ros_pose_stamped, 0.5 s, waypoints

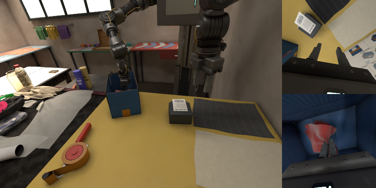R 527 -209 891, 8 -9 -99, -72 -70 0, 5. L 559 270 1092, 0 1 -100, 57 82 1, 50. Base. Camera 1050 364 1366, -65 -53 -54, -59 80 -8
right_pose: {position: {x: 0.5267, y: -0.2086, z: 0.8912}, orientation: {x: 0.919, y: -0.389, z: 0.055, w: 0.024}}
right_gripper: {position: 0.0052}
left_pose: {position: {x: 0.5586, y: 0.2702, z: 1.0921}, orientation: {x: 0.298, y: 0.954, z: 0.004, w: 0.000}}
left_gripper: {position: 0.0500}
base: {forward: 0.0000, left: 0.0000, turn_left: 0.000}

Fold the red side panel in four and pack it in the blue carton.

right_pose: {position: {x: 0.5423, y: -0.1923, z: 0.9229}, orientation: {x: 0.920, y: -0.388, z: 0.055, w: 0.024}}
right_gripper: {position: 0.0000}
left_pose: {position: {x: 0.5583, y: 0.2702, z: 1.0922}, orientation: {x: 0.298, y: 0.954, z: 0.004, w: 0.000}}
